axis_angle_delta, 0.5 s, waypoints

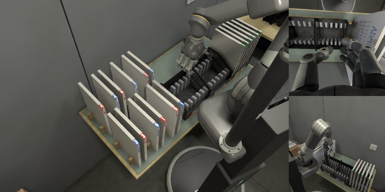R 382 70 363, -1 4 -100, -30 95 4, 22, tips 0 -24 175, 30 21 178, 0 21 178, -30 21 178. Base. Camera -269 612 1261, 53 -23 -82, -42 -91 -2

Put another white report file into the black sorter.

position: -7.0 19.4 0.0; rotation: 0.92 0.39 -0.03 1.3; gripper: 2.2; thumb: 0.0 0.0 0.0; index: 0.0 0.0 0.0; middle: 0.0 0.0 0.0; ring: 0.0 0.0 0.0
